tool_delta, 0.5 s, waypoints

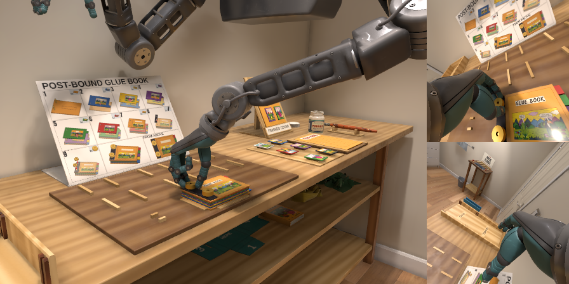R -330 -100 830, 0 100 0, -69 0 -73, 96, tips 15 -12 123, 21 106 124, 4 106 125, -13 107 122. L -48 282 741, 0 100 -1, 91 0 -41, 17, tips 15 -31 124, 23 -63 124, 6 -64 125, -10 -42 57. Base. Camera 333, 0 24 97, 100 0 0

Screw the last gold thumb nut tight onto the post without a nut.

R500500500 L497499500501501583485t500487496i499504499m500506498r500500500
